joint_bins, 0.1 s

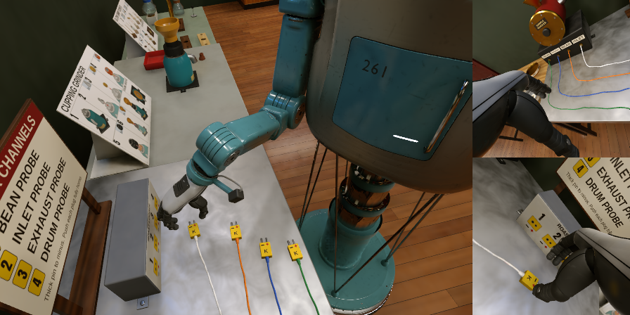R joints 12 0 -9 106 -23 -85 31, 473 -241 72, -3 -6 -100, 88 -47 0, 49, tips 15 15 124, 21 79 125, 4 79 125. L joints 35 41 -28 135 33 -104 47, 427 221 246, 0 0 -100, -100 0 0, 96, tips 15 12 123, 21 -106 124, 4 -106 125. Torso joints 377. Base. Camera 595 96 600, -46 -53 -72, -69 72 -9

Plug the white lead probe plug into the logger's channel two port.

127 134 122 121 131 134 138 123 128 131 128 128 125 128 128 125 128 128 128 128 128 128 128 128 255 128 128 128 128 128 128 128 128 128 128 128 128 128
